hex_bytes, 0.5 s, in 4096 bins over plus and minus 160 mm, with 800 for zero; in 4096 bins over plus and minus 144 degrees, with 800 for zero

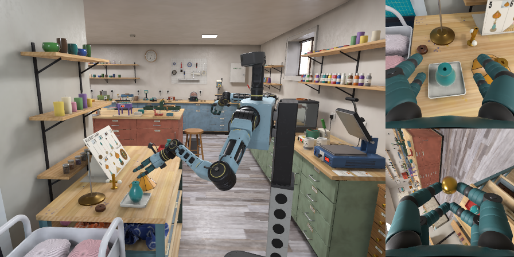R 174 294 2020, -34 58 74, 15 81 -56, 19, tips 19 -18 131, 19 17 130, -19 6 127, -19 -6 127. L -252 469 1187, -82 56 15, 18 0 98, 87, tips 19 52 131, 19 -51 131, -19 -51 131, -19 52 131. Base. Camera 1441, 0 21 98, 100 -1 0

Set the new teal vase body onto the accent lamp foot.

800800800800800800F608008008008008008008008008008008008005747B386E8157F87F737E8008008008008008008008008008008008008048007FF
